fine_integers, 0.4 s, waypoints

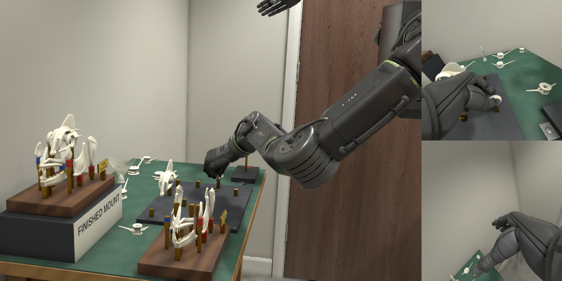R 427 -405 497, 72 46 -52, 47 -88 -12, 81, tips 13 -10 103, 18 89 104, 3 90 105, -11 90 102, -24 88 86. L 510 -118 42, 7 -49 -87, -99 -14 0, 0, tips 12 -37 104, 20 -45 105, 5 -49 105, -9 -34 53, -18 -33 48. Base. Camera 306 1133 424, 17 -96 -22, -98 -19 3
42660,-40542,49695,-24279,-5284,-13029,8060,1253,-1036,10329,1775,8900,10427,330,8963,10528,-1055,8991,10217,-2365,8786,8575,51014,-11760,4204,20715,-18029,5506,0,1238,-3673,10429,1978,-4503,10526,527,-4852,10525,-850,-3403,5284,-1827,-3311,4828,0,0,0

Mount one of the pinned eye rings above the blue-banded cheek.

42665,-40469,49723,-24280,-5293,-13047,8060,1252,-1034,10329,1776,8898,10428,330,8961,10529,-1056,8989,10218,-2364,8784,8576,51214,-7314,9842,20710,-18029,5502,0,1321,-4113,10289,1928,-4358,10449,519,-4468,10340,-851,-3404,5117,-1728,-3412,4648,-32,12,1
